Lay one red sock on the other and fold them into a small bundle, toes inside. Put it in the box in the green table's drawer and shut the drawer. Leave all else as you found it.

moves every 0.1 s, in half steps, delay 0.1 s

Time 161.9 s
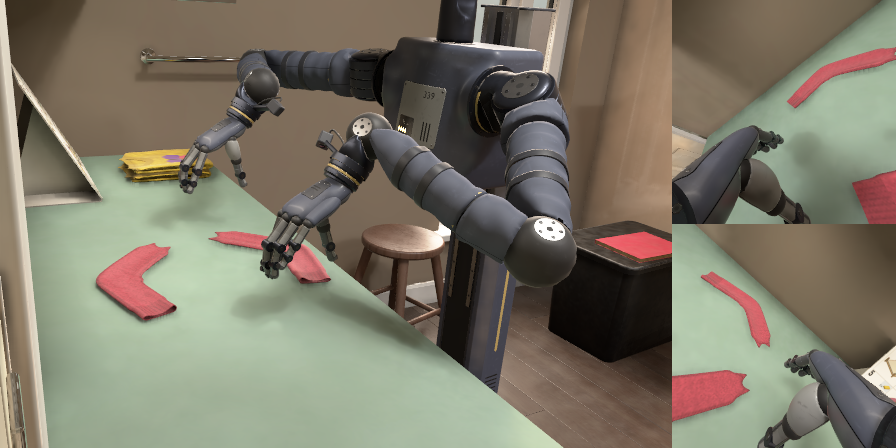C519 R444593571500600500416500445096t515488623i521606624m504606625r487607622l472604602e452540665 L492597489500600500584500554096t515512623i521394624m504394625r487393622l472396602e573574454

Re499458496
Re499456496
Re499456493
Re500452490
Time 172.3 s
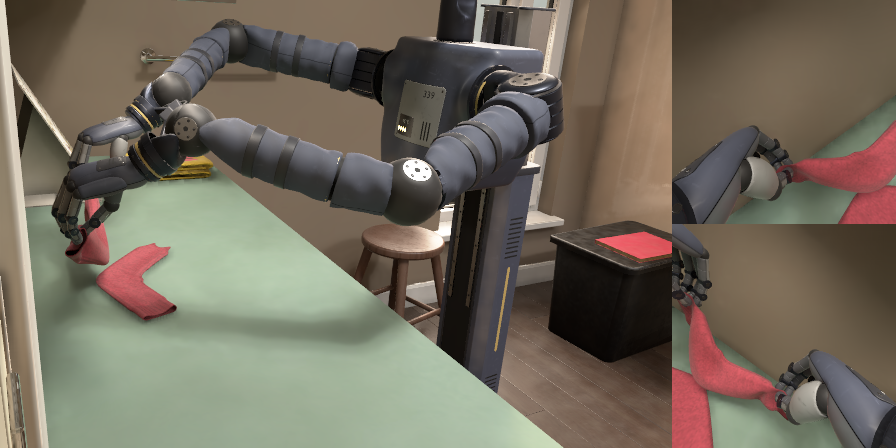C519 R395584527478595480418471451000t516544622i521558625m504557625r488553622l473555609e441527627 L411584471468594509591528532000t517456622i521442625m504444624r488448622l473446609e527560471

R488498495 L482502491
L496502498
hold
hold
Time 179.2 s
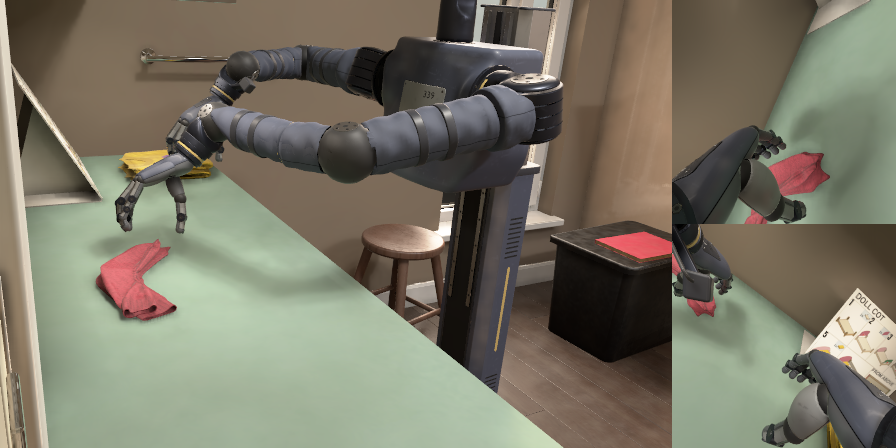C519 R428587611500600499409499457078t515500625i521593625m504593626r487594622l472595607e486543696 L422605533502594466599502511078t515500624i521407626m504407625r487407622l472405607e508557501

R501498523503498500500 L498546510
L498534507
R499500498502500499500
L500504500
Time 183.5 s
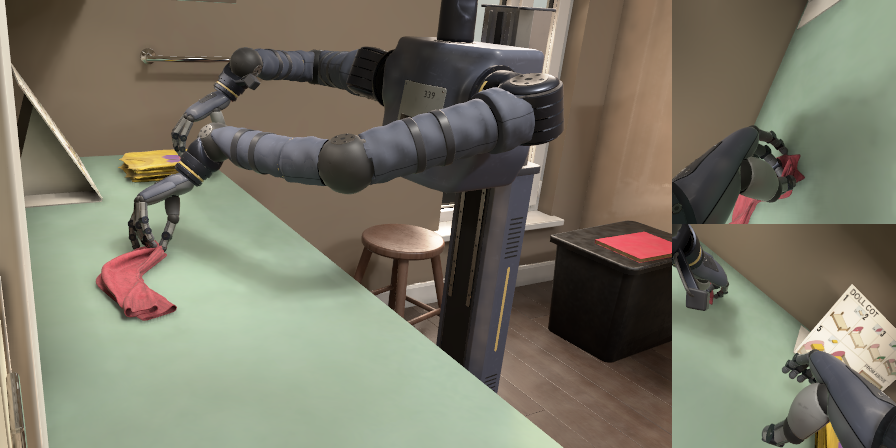C519 R428586615500600501410500456078t515500625i521593625m504593626r487594622l472595607e489544697 L422613535502594466599503512017t514466626i521418625m504450626r487453622l472451609e508561503

Lt502485495i500506499m500506497l500489500
Lt503479492i499510499m501508496
Lt502478492i499510499m501509496
L502502499
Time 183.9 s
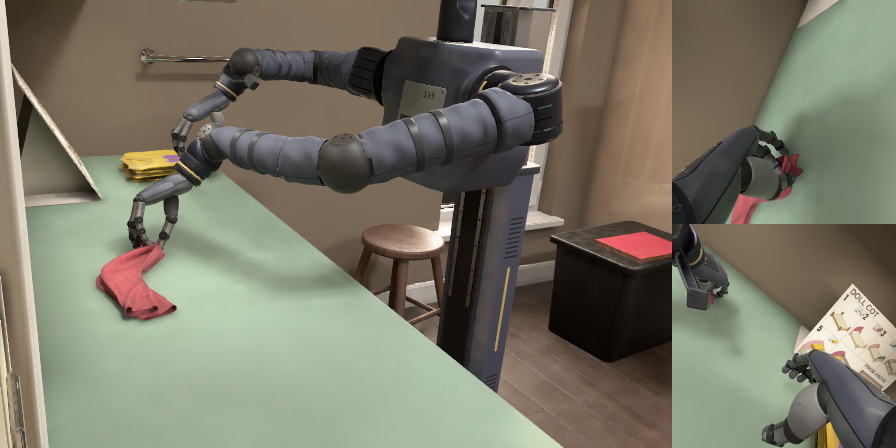C519 R428587615500600501410500456078t515500625i521593625m504593626r487594622l472595607e489544697 L422613535502594466599503511007t517458624i521424625m504449627r487442622l472441609e508561503

Li500504500
L502502499i500503500r500501500l500501500
Li500504500
hold
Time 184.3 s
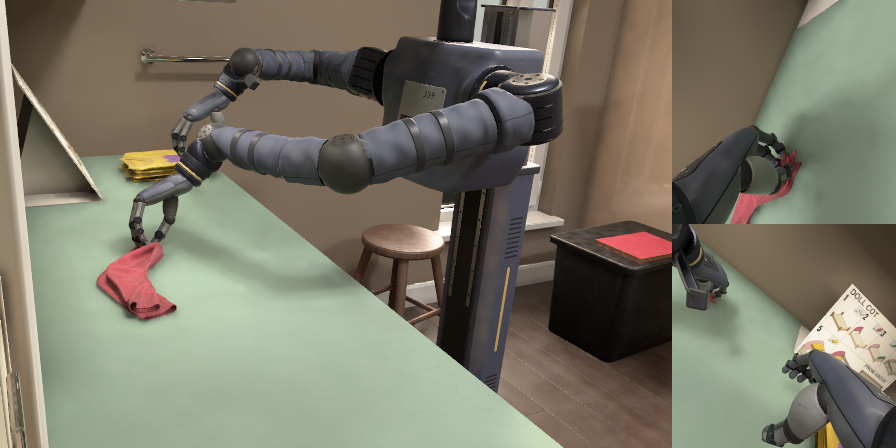C519 R428587615500600501410500456078t515500625i521593625m504593626r487594622l472595607e489544697 L422613535501594466599503511000t520449621i520427625m503449627r487442622l472440609e508561503

R502500499 Lr500501500
Ll500501500
L499496496506500501500
R500500500 L500488487517498499500
L498476476533496502500t497494498i500501500e514494454
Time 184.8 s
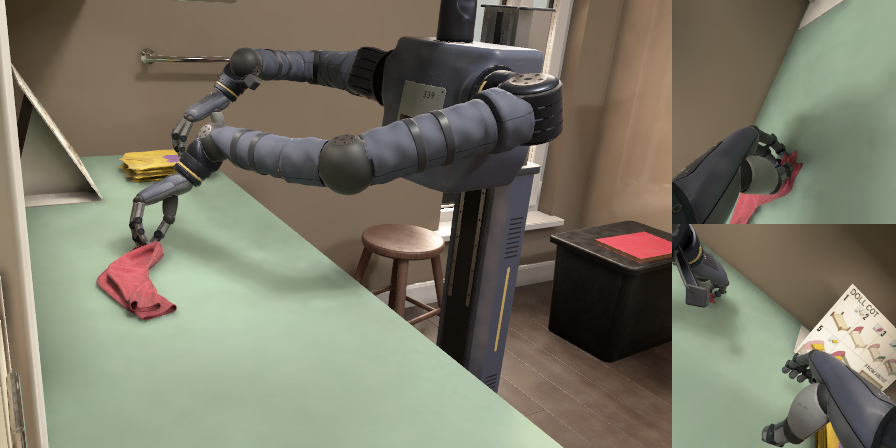C519 R428587615500600501410500456078t515500625i521593625m504593626r487594622l472595607e489544697 L422612534501596471599502512000t520449621i520429625m504450627r487444622l472442609e509561501

L496464464548492504500t496499500i501498500m501507497e522474430
L496460454559492506500t496501501i501497500m501506497r500501500e530472418
L496466451563494507500t496498500i500499500l501501500e544502422
L496474449563494510500t496496498i500502499m501506496e550526432
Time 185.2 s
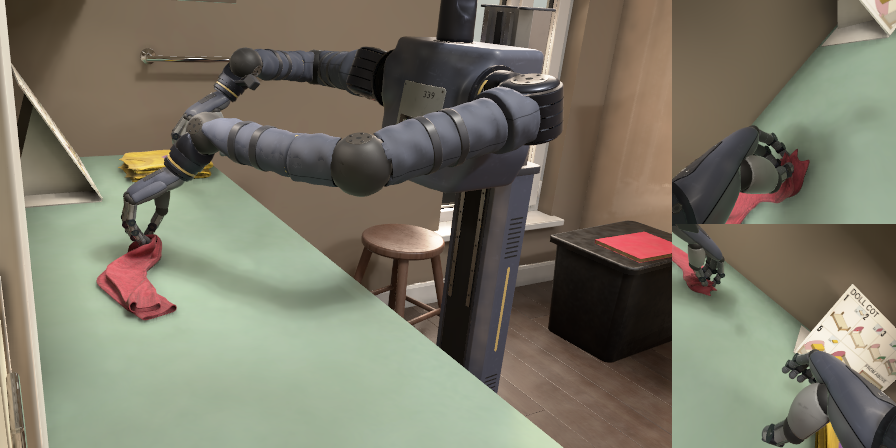C519 R428587615500600501410500456078t515500625i521593625m504593626r487594622l472595607e489544697 L421605527498599510598500517000t520450622i521426625m504451627r487444622l472442609e516558485

L498480447561492511500t496498499i500501500
L498486442563492513500t496496498i500502500
L499492436561494514500t495498499i500500501m500506497
L499498430560494516500t496496498i500501500
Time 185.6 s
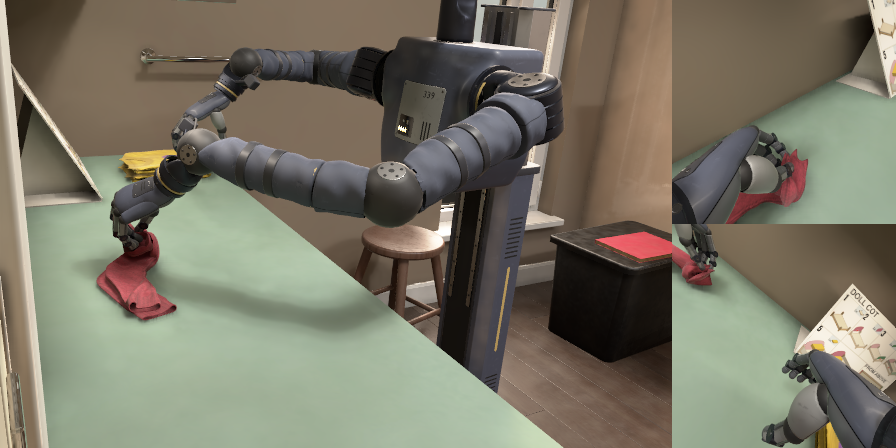C519 R428587615500600501410500456078t515500625i521593625m504593626r487594622l472595607e489544697 L420601517488584553598500522000t521450622i521427625m504451626r487445622l473443609e527568475

L501504432560492516500t495498499
L504510432557492515500t496496498
L505516431551494515500t496494497i500502499m501506497
L506518435544496513500t496500500i500499500m501504498
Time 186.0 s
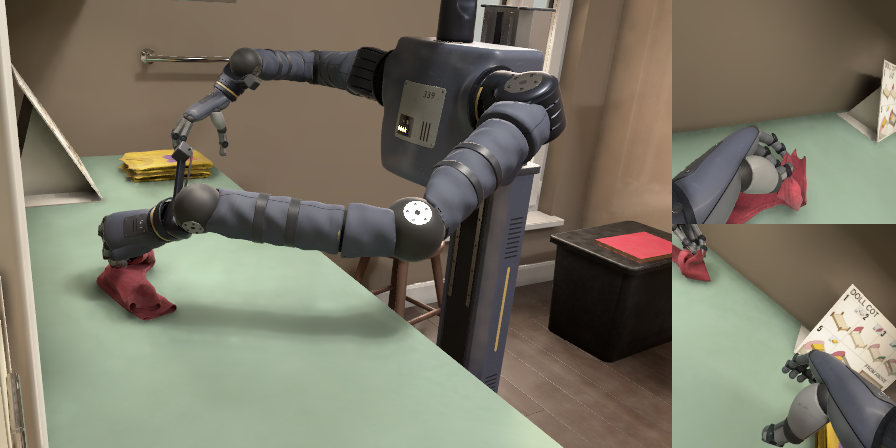C519 R428587615500600501410500456078t515500625i521593625m504593626r487594622l472595607e489544697 L420601503477554581596500527000t520449621i521428625m503452626r487445622l473443609e534579476

L505518446536496509500
L503514463526496507500t496498499
Lt495500500
hold
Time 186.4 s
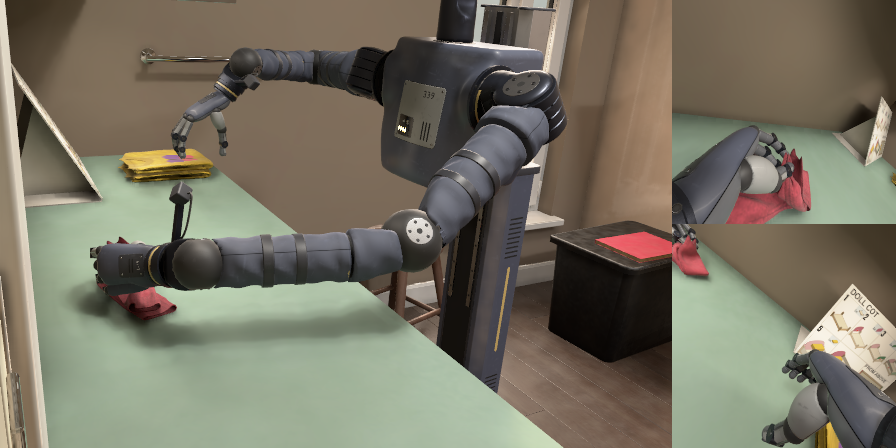C519 R428587615500600501410500456078t515500625i521593625m504593626r487594622l472595607e489544697 L420604495473536589596500530000t521450622i521427625m504453626r487445622l473443609e534583480

L501498502
hold
hold
hold
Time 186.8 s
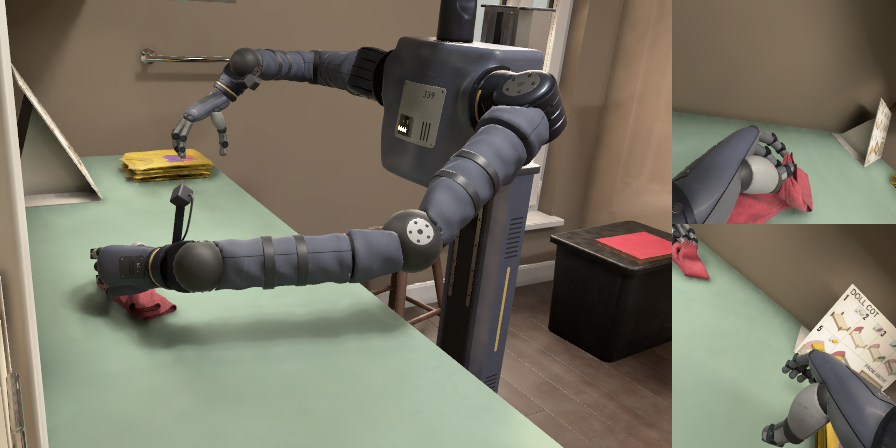C519 R428587615500600501410500456078t515500625i521593625m504593626r487594622l472595607e489544697 L420604495473537589596500530000t521450622i521427625m504453626r487445622l473443609e534583479

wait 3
Lt495504501i500499500m500499499r500497500l499497500
Lt495518503i500497500m500488500r500488501l499488501
Lt494532503i500495500m500470502r500483500l499483501
Lt495533503i500495501m500475501r500481499l500481500
Lt498522500m500486499l500487499
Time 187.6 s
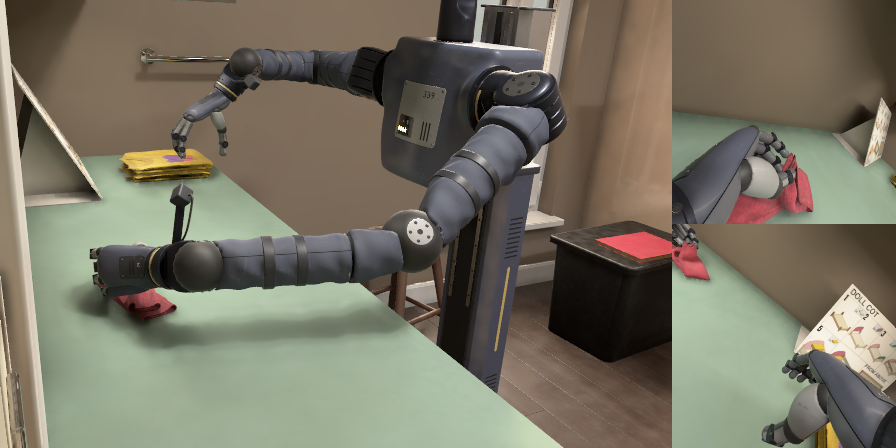C519 R428587615500600501410500456078t515500625i521593625m504593626r487594622l472595607e489544697 L420604495473537589596500529029t516472625i521423625m504433627r487431622l472429611e534583479

Lt499509499i500499500m500492498r500492500l501492499
Lr500497500l501497499
Lm500496500
hold
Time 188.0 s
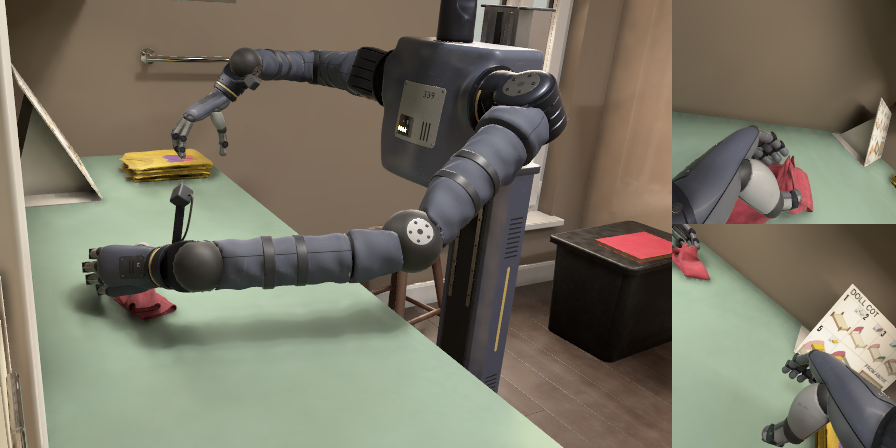C519 R428587615500600501410500456078t515500625i521593625m504593626r487594622l472595607e489544697 L420604495473537589596500529049t515486624i521421625m504421625r487420622l473418609e534583479

Rt500499500i500501500m500501500r500501500l500501500
R501500486t500496500i500504500m500504500r500504500l500503499
R502502465501498502500
R503506435503494503500 L502488499
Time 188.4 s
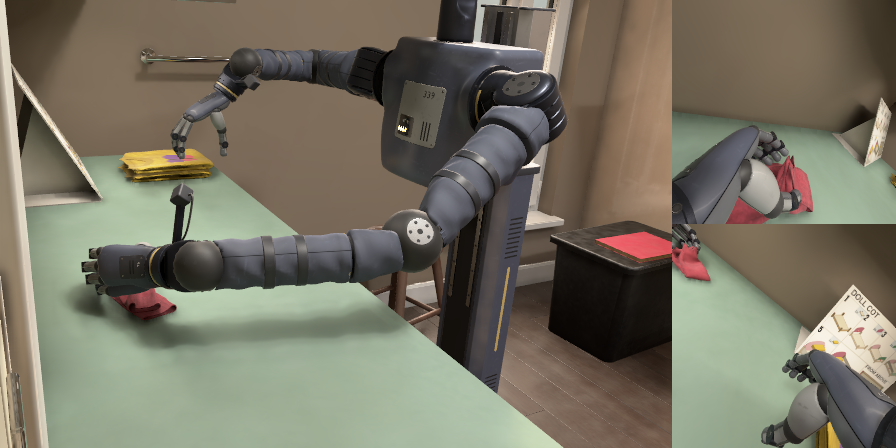C519 R428587612499600501410500456085t514497625i521597625m504596626r487597622l472597606e486543695 L421603495473537589596500529050t515486624i521421625m504421625r487420621l473418609e534583479

R506510407503494503500 L505470496i500499500m500499500r500499500
R506510388503492503500 L520452486497500500500t500505500i500495500m500495500r500495500l500497500
R506510378503492503500 L539442478493498498500i500495500
R507510377503492503500e395460392 L567452468485496492500l500497500e575482427
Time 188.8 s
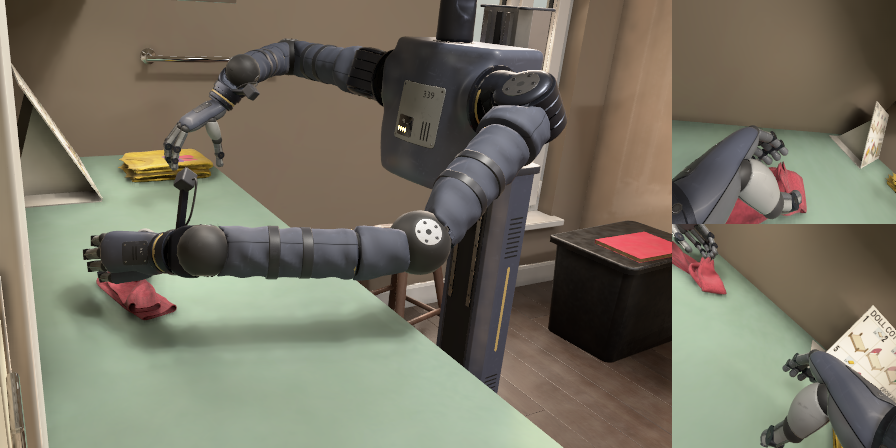C519 R429589590497600503413499451086t514496625i521597625m504597626r487598622l472598606e465536681 L424595493472539588595500530057t515489624i521417625m504417625r487417622l473416609e539582473

R509510376504492505500 L591472459477494488500l500497500e597474420
R507510377504492505500 L605486452473492486500l500498500
R509512376503492503500 L610490451472492485500
R507510377503492503500 L610490451470494483500
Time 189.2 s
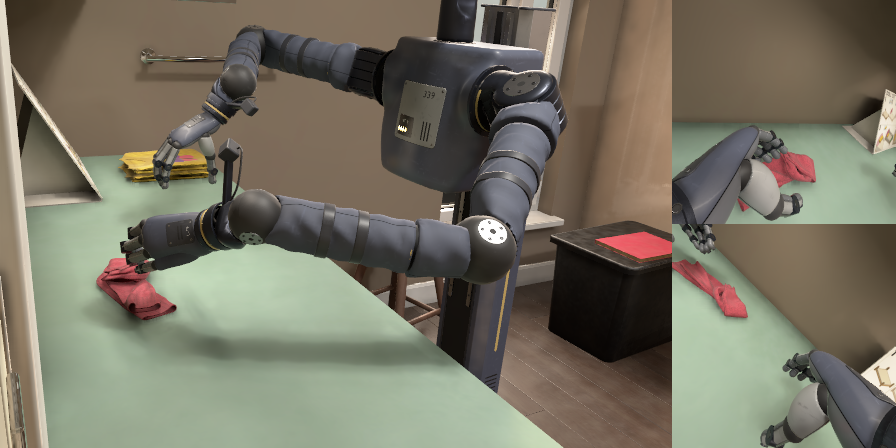C519 R430592563495600506416499446086t515496625i521597625m504597626r487598622l472598606e447529654 L445591483472558577593497537059t515491624i521416625m504416625r487416621l472413609e561575457

R507510377503492503500 L608490452470494483500
R507510377503492503500e472496370 L608490452470492483500
R507512377502492506500e484496371 L608490452470492483500
R507510377502492506500e495500375 L607490450470494486500
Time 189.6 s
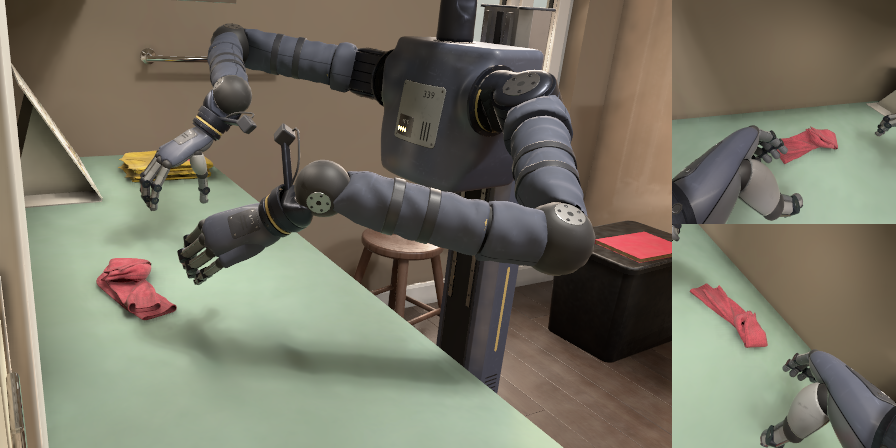C519 R432594537492599508419498441086t515496625i521597625m504597626r487598622l472598606e441528626 L468590472475576560590494544060t515491624i521416625m504416625r487416621l472413609e582566449

R507510377503492503500e504506380 L607490450472494485500
R506510378503492503500e514510379 L607492450470492483500
R506512378502492506500e522512386 L605490452470492483500
R506512378502492506500e532516385 L605492452470492483500
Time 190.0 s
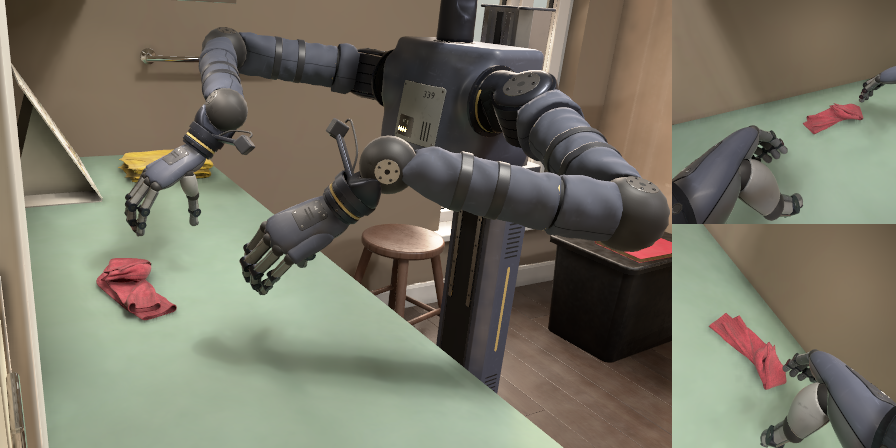C519 R433596511489599510423498437086t515496625i521597625m504597626r487598622l472598606e443530600 L491589460482590541586495550060t515491624i521416625m504416625r487416621l472413609e602555448

R506512378503490503500e540520389 L605492452470492483500
R505514390503492503500e545524401 L605492452470492483500
R504520411501494504500e543526417 L605492452472492485500
R502528433e537530438 L604494456472494485500
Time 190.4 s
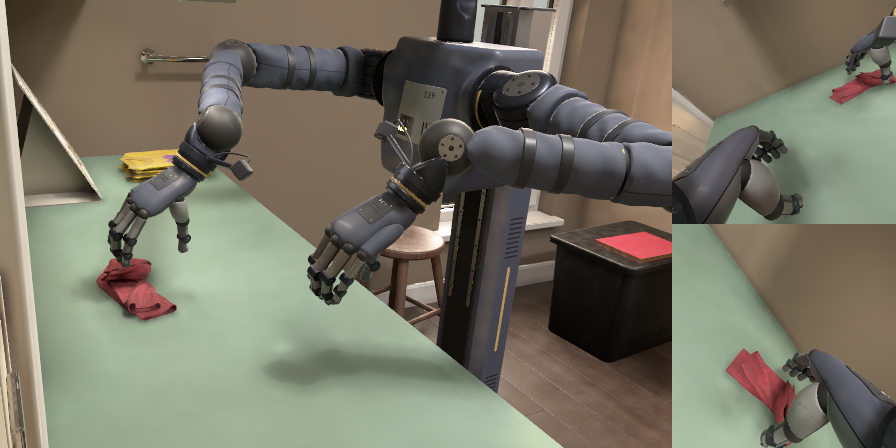C519 R434600488486598512426498432086t515496625i521597625m504597626r487598622l472598606e453535578 L515587449490598519582497557060t515491624i521416625m504416625r487416621l472413609e620542453

R499536454e531532456 L599494457472494485500
R497540468498498501500e523536468 L582494464477494488500
R498544473e521546478 L561496473484494490500
R498542476e520550481 L534498485489496493500
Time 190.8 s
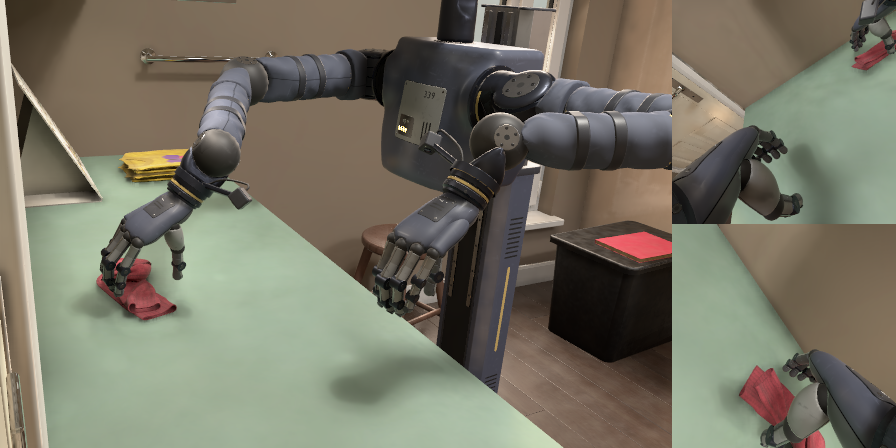C519 R434608479486598512427498432086t515496625i521597625m504597626r487598622l472598606e458543570 L533586440499600502579500561060t515491624i521416625m504416625r487416621l472413609e633531461

R501542479e522548482 L513500494
R500528487e515534487 L502500499
R501512494
Rt502501500
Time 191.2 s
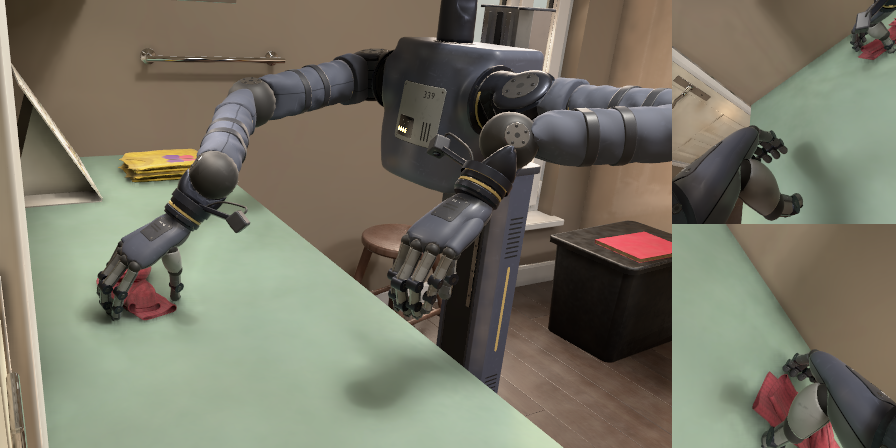C519 R434613476486598512427498432087t513495624i521597625m504597626r487598622l472598606e462550567 L534586439500600500579500561060t515491624i521416625m504416625r487416621l472413609e634530462

Rt503502500
hold
Rt504502501
Rt503508501i500494501m500496500r500495500l500498501
hold
Rt502507500i500494500m500496499r500495500l500497501
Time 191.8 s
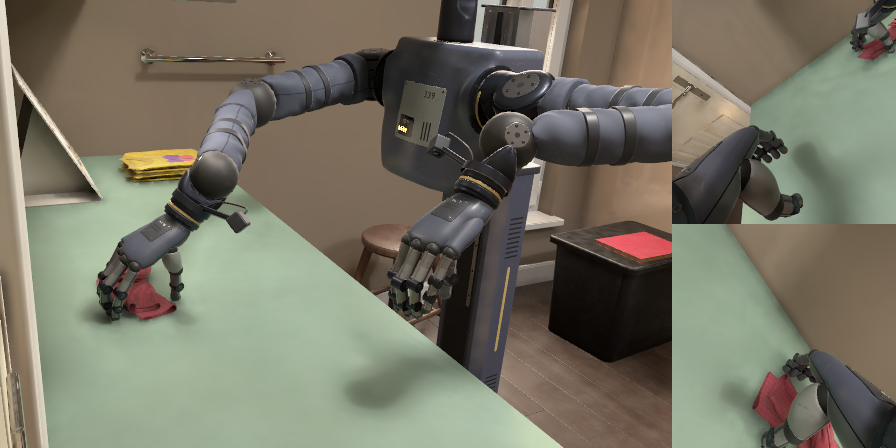C519 R434613476486598512427498431086t513495624i521597625m504595626r487595622l472597606e462550567 L534586439500600500579500561060t515491624i521416625m504416625r487416621l472413609e634530462

R498504501t502507501m500496500r500495500l500496502
Rt502508501i500495500m500495500r500495500
Rt502508501i500494500m500495500r500495500l500493502
Ri500494500m500495500r500495500l501492501
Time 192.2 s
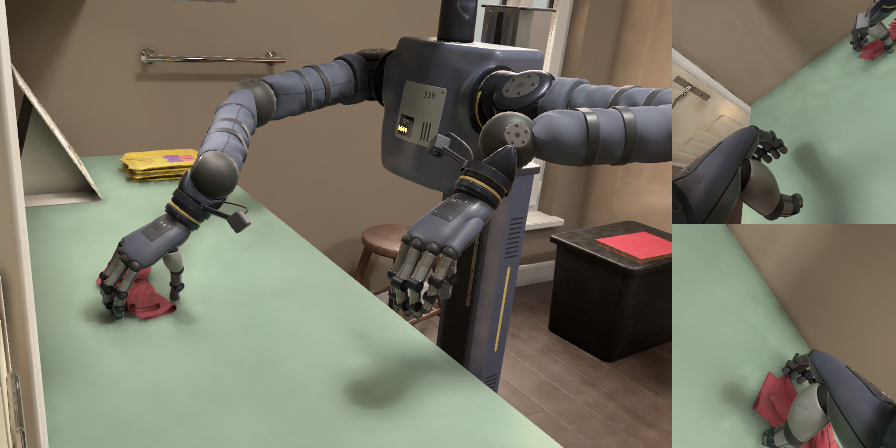C519 R435613476486598512427498431079t513497624i521592625m504589625r487589622l472592608e462550567 L534586439500600500579500561060t515491624i521416625m504416625r487416621l472413609e634530462

Ri500494500m500495500r500495500l500493501
R498504501i500493501m500495500r500495500l500495500
Rm500495500r500495500l500495500
Rt502502500i500494500m500495500r500495500
